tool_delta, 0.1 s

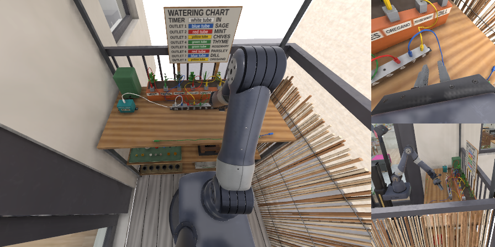R 265 589 567, 49 72 49, 87 -37 -33, 26. Base. Camera 697, 0 81 58, 100 0 0

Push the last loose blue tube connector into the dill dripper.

R472559492494493456500 B500500500
